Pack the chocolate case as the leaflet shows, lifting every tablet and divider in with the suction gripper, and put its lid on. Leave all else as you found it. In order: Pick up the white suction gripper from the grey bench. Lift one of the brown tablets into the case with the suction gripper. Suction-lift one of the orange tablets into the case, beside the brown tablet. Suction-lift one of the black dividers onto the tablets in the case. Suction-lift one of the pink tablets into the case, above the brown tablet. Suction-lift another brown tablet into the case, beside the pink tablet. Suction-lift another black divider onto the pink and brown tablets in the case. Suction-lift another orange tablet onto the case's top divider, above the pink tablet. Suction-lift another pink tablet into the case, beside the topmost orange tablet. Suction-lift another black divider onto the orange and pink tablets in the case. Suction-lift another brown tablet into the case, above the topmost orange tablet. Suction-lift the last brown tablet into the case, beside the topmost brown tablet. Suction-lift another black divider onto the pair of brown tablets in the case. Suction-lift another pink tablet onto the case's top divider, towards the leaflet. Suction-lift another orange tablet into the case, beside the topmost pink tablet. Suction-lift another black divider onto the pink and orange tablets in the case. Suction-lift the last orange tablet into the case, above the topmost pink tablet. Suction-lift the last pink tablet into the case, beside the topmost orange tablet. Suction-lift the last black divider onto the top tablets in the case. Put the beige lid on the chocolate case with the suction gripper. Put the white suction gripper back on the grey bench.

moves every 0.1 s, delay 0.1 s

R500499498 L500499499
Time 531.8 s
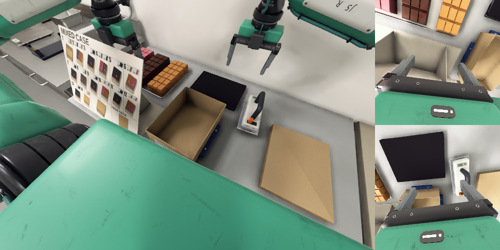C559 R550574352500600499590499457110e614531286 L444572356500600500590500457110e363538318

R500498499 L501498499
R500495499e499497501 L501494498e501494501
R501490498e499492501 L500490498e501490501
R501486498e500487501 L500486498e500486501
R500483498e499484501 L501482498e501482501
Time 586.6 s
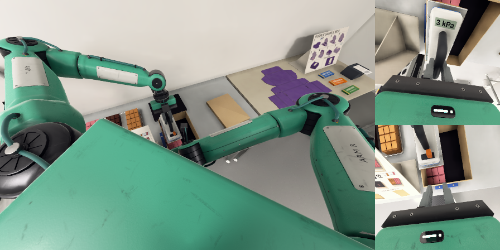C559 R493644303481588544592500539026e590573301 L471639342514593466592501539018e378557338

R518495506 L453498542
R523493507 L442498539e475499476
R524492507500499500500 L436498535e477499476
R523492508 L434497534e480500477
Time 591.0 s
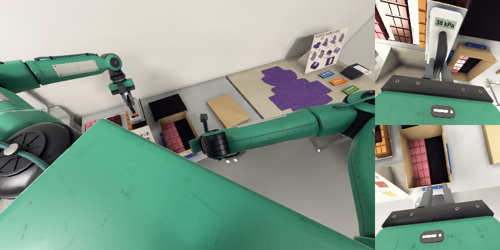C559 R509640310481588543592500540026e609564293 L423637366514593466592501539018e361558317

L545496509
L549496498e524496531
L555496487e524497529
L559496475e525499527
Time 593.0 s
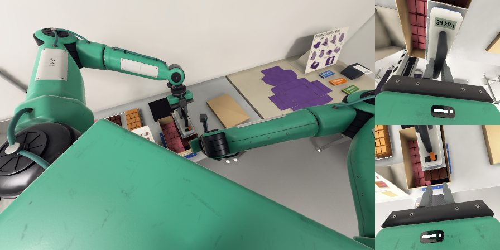C559 R510640310481588543592500540026e609564293 L494637342514593467592500539018e400556352

R506509501 L506506495
R502520504 L503516498
R497531509 L502525499
R492538520 L502532500
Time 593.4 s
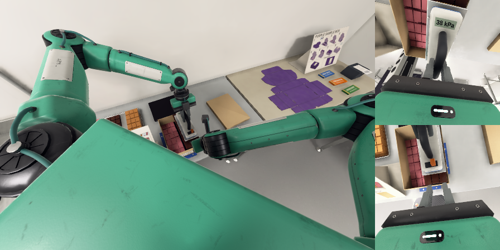C559 R511647312481588543592500540026e608569293 L496643341514593467592500539018e402560353

R489540527 L503533500e514514505
R489533526 L502528499e512512504
R491523520 L501518499e507509502
R493512510 L500508498e505506501
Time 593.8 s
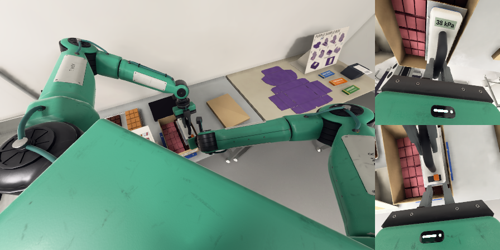C559 R506663323481588543592500540026e601578294 L497658341514593466592501539018e407566354

R493503501 L500500498e503500501
R491499496
R489499494 L501497499
R491499495
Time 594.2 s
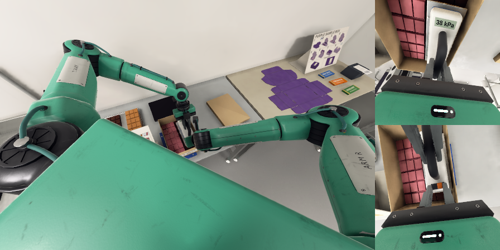C559 R502665324481588543592500540026e598580296 L497659341514593467592500539018e407566355

R496499497
hold
hold
hold
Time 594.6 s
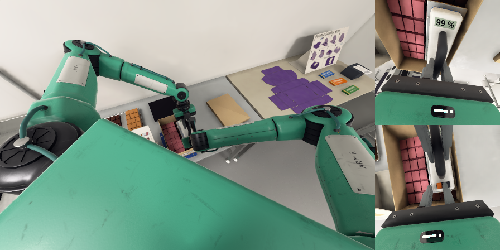C559 R501665324481588543592500540026e597581296 L497659341514593467592500539018e407566355

R500493498 L500492498
R501486499 L500485498
R507475501 L500474499
R513466503 L500465499
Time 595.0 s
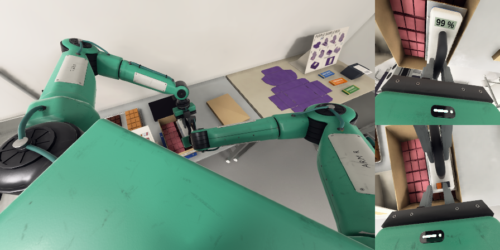C559 R502659324481588543592500540026e599576296 L497653341514593467592500539018e406563354

R514463504 L500463498
R513467503 L500467498
R508478501 L500477498
R505488497 L500487499
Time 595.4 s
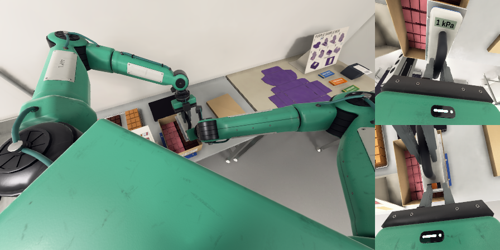C559 R507646326481588543592500540026e604566295 L497640341514593467592500539018e402558353

R506495487 L500494499
R510498476 L500497499
R513500468 L499498501500502501500
R513499468 L496498505500505501500e503496502
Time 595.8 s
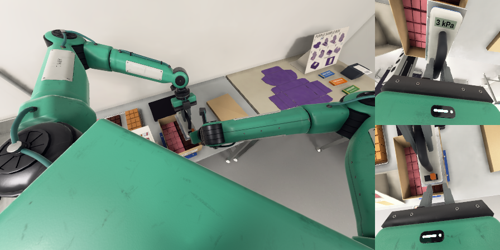C559 R511645317481588543592500540026e609565292 L496639342513593466592501538018e402558353

R508499478 L489498514500512500500
R501499488 L482498525501519500500
R493498493 L476498535501526500500
R488496494 L473498539500530500500
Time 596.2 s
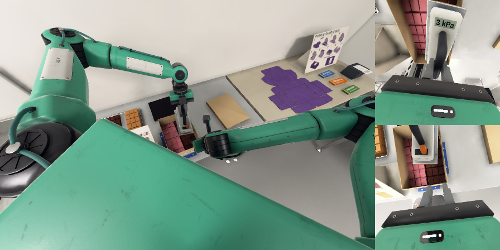C559 R511644311481588543592500540026e610566292 L489639352503593464599501512018e402557353

R484494492 L472498541500531500500e507498504
R482493490 L472498541501531500500e508497504
R480493489 L472497542501532500500e509497504
R481493489 L472497542500532500500e509498504
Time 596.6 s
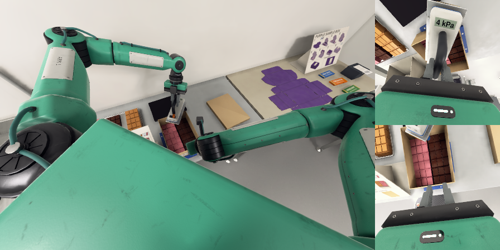C559 R504642308481588543592500540026e602567296 L476639371487593466594501465018e404556354

R485494491 L472498543500531500500e509499504
R489496493 L472501543501532500500e509500504
R494497496 L473508543501532500500e510503505
R498498497 L474516541501530501500e512506504
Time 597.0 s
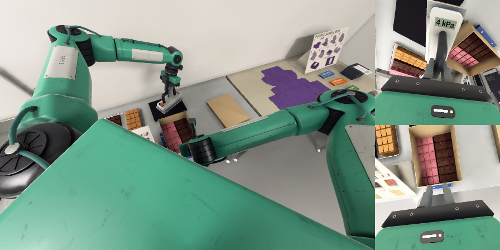C559 R499640305481588543592500540026e597568298 L463641390473593475567500425018e407556355

L479525534501524501500e512510504
R500499498 L485529525501519500500e513515505
L491524514501511500500e511513504
L497515505501505500500e509507503
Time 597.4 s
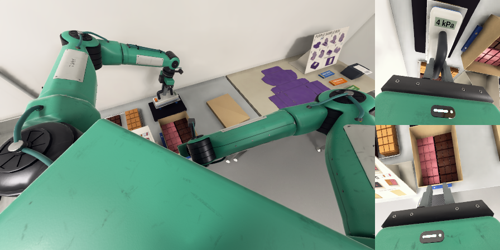C559 R498640305481588543592500540026e597568298 L456653401466593484543500410018e410561356

L500505500e506503502
hold
hold
hold
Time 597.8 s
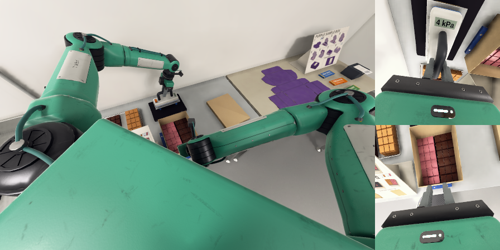C559 R498640305481588543592500540026e597568299 L456655402466593485542500409018e411561356

L500502499
L501508498
L501514498
L501516498
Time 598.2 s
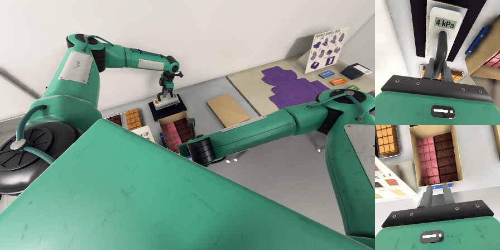C559 R498640305481588543592500540026e597568299 L456659402466593485542500409018e412563357

L501512498
L501504498
L501501498500500500500
L500497498
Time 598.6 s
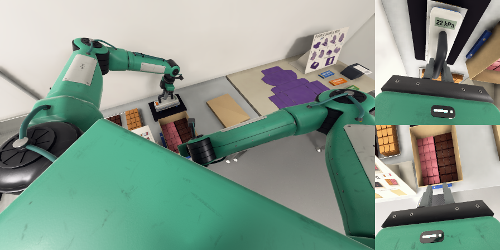C559 R498640305481588543592500540026e597568299 L456662403466593485542500409018e414565357

L500486498
L500471499
L502457498500497500500e494480499
L504452496500494500500
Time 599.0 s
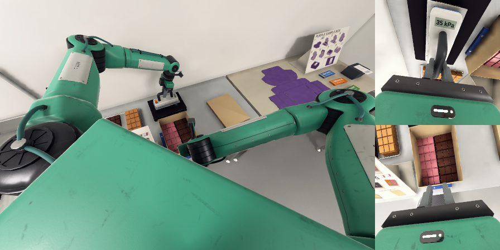C559 R498640305481588543592500540026e597568298 L456652402466593484543500410018e410560356

L509458490500487501500
L515469481500479501500
L522483469500473500500
L527492459500468500500e496499499
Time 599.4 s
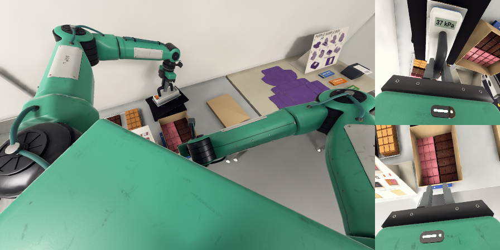C559 R498640305481588543592500540026e597568298 L462640394472593475567500426018e408556355

L528496451500467500500e493500498
L527497448500467500500e489502496
L523498446500467500500e486503495
L520497446500466500500e482502492
